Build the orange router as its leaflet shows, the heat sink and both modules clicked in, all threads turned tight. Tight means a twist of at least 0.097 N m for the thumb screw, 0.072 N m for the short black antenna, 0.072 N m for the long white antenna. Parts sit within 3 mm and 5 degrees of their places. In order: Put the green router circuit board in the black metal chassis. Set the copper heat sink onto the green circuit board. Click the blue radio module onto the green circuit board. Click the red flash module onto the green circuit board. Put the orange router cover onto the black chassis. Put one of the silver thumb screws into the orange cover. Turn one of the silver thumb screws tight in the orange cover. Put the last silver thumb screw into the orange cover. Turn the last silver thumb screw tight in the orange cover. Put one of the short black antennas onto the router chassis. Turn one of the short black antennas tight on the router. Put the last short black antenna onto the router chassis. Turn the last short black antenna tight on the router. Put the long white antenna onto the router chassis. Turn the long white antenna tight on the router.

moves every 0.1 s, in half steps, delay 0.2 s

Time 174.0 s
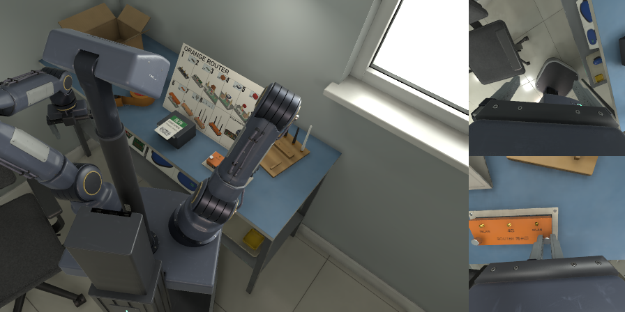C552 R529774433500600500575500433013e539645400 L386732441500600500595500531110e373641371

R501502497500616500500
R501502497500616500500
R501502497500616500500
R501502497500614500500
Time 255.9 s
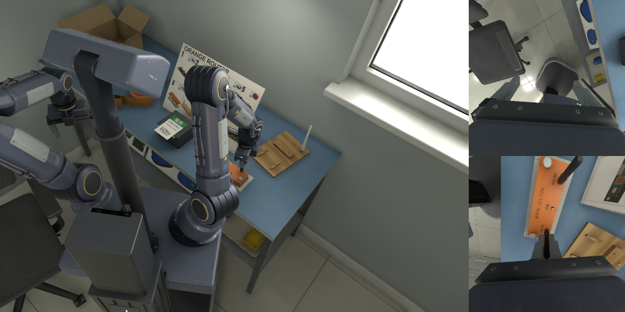C552 R531764442500600500543500590009e495643411 L386732441500600500595500531110e373641371

R499504498500616500500
R499504498500616500500
R499504498500614500500
R501504497500614500500
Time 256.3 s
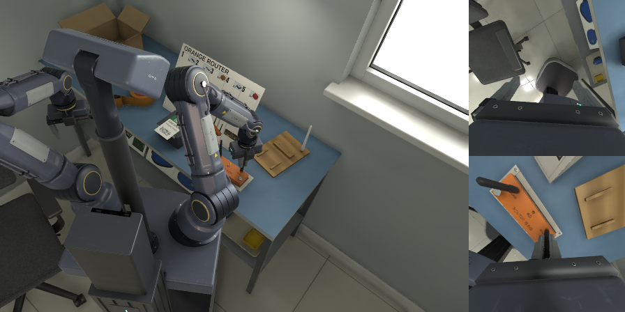C552 R530764442500600500596500527009e482649417 L386732441500600500595500531110e373641371

R501504497500616500500e445554533
R502504499500606500508
R502504499500566500500
R502504499500526500500
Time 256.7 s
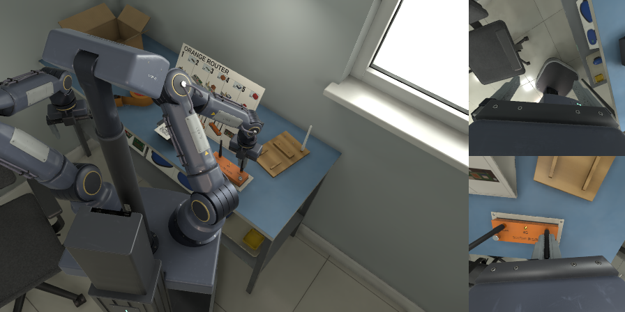C552 R530764442500600500584500445009e470659423 L386732442500600500595500531110e373641371

hold
R501500497
hold
hold
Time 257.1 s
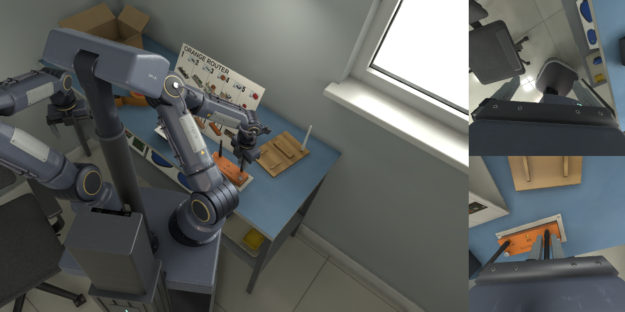C552 R530765442500600500563500423017e467663426 L386733442500600500595500531110e373641371

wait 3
R503500498
hold
hold
R501500497
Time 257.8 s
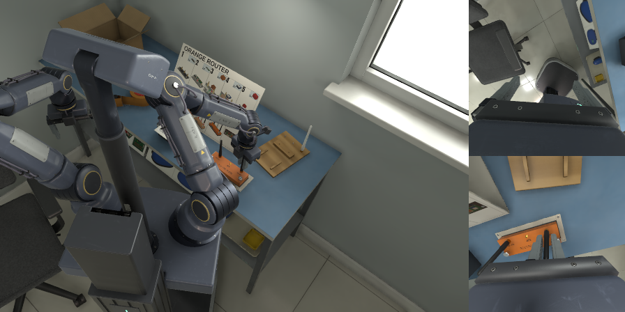C552 R531765442500600500564500423017e467663426 L386732442500600500595500531110e373641371

hold
R501500497500492500500
R501498497500450500500
R501498497500406500500
R501498497500386500500
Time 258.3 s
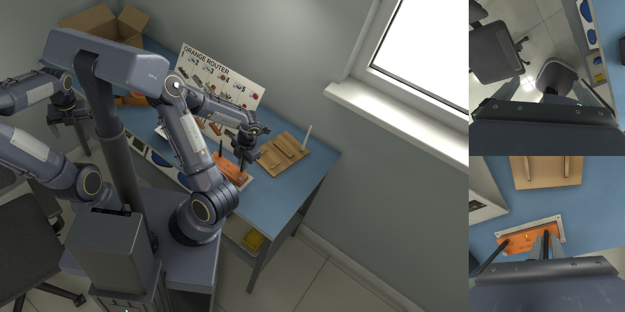C552 R531765442500600500569500427017e468663426 L386733442500600500595500531110e373641371

R502500499500380500500
R502500499500382500500
R502498499500382500500
R501498497500382500500
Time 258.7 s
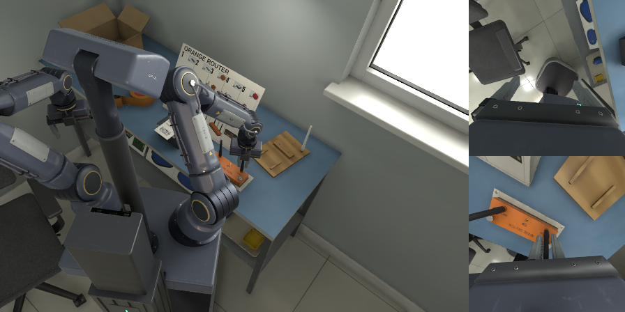C552 R531765442500600500600500503017e477653421 L386733442500600500595500531110e373641371

R499498498500382500500
R501498497500384500500
R501498497500382500500
R501500497500382500500
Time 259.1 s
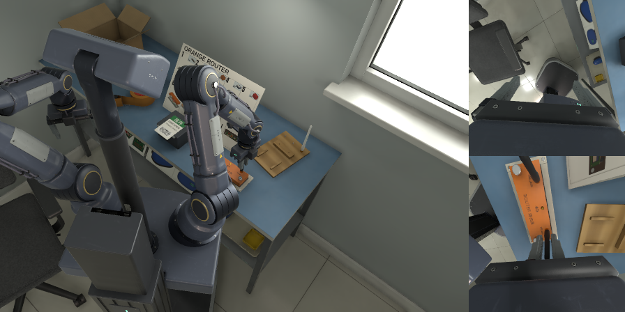C552 R531765442500600500561500579017e490645414 L386732442500600500595500531110e373641371

R500500500500382500500e554486477
R500498500500380500500
R501498497500382500500
R501498497500382500500
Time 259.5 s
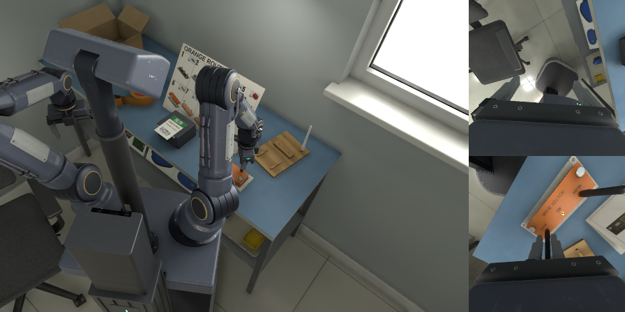C552 R531765442500600500477500597017e503641408 L386733441500600500595500531110e373641371

R501498497500382500500
R500498500500382500500
R499500498500384500500e537500488
R501500497500384500500
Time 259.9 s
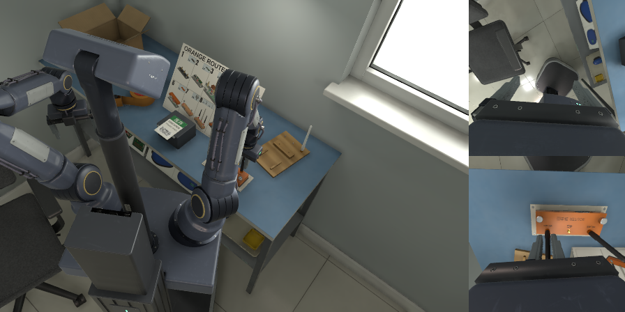C552 R531764442500600500410500543017e514639403 L386732442500600500595500531110e373641371

R501498497500380500500
R502498499500382500500
R500498500500384500500
R499498498500382500500
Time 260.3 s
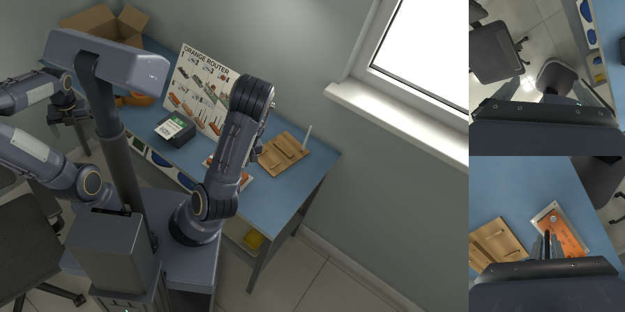C552 R531764442500600500409500458017e523640400 L386732441500600500595500531110e373641371

R499498498500380500500
R501500497500380500500
R501500497500380500500e516504495
R499498498502382499500
